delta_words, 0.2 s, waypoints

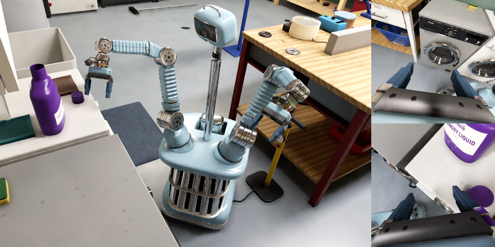R -369 772 1139, -9 81 -58, -98 4 21, 94. L 345 743 876, -62 60 -50, -62 1 78, 94. Camera 845, 4 63 78, 100 -6 0

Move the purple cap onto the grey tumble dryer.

R left 26 down 1 away 22 tipaway 3 cw 9 tipright 1 L right 0
